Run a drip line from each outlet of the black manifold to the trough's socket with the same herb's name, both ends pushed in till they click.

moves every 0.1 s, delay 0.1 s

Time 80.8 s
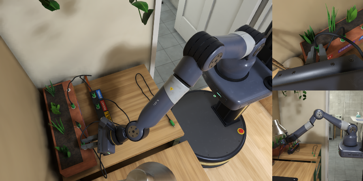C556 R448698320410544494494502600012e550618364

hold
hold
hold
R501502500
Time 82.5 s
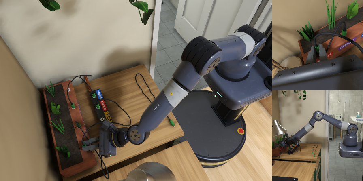C556 R448703319409541494494502600012e549622362

R501507501
R500504501
R500502501
R500502501500500499511
hold
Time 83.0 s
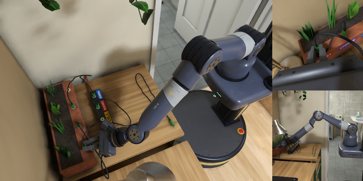C556 R448703319410543494494502600012e549621363

hold
hold
hold
hold
R513492502497503495500
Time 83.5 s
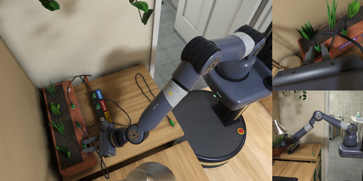C556 R448704319410543494494502600023e549621363

R526485504494506490500
R539479507491509486500
R546481511490511483500
R550482513490512481500
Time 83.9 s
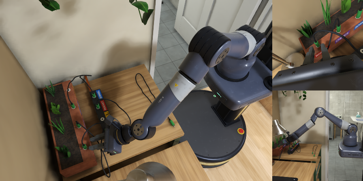C556 R457699321416554497502510599023e555611364

R550485515490512480500
R551487518489513480500
R552490521489513481500
R551494523489512481500
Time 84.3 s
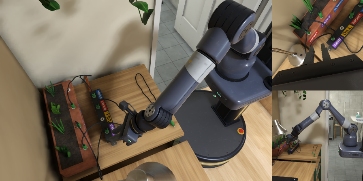C556 R479692327434575500524522595023e566594371

R550497524489512481500
R550499526489513480500
R549501527489513480500
R548505527489512480500
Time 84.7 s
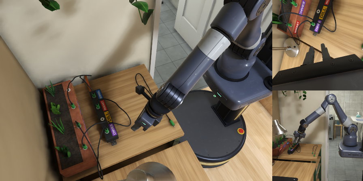C556 R500690336456590496547527584023e575583381

R548508528489512480500
R547512527490512481500
R545516526490512481500
R542524524489512480500
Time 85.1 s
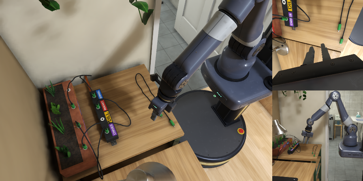C556 R521694347481597486568523570023e580576390

R537531521489512481500
R527536516489512481500
R518536511490512481500
R510531506491510484500
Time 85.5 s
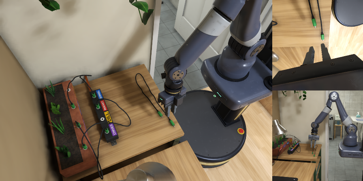C556 R536707356505596471584512553023e573579394

R504523502493507488500
R501512501496504494500
hold
hold
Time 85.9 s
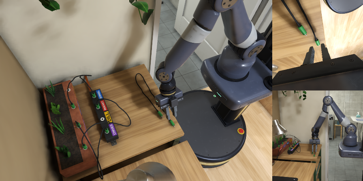C556 R538717357518590460590501543023e560587394

R501499500500500500500
R501500500
R502505498
R503511495
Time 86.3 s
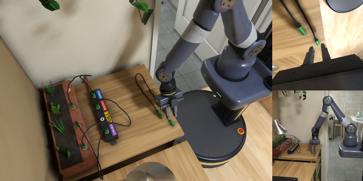C556 R539717357518590460591501542023e560587394

R503515495
R503515496500499499500
R502513498
R500510499
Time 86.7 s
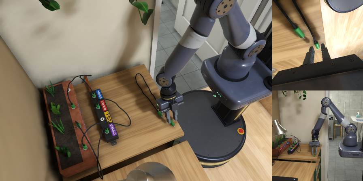C556 R540723355519590460590500543023e556591391

R500507500
hold
R501501501
R501500501500500500477
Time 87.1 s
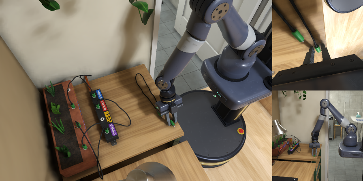C556 R540726355519590460590500543023e554594389

hold
hold
hold
hold
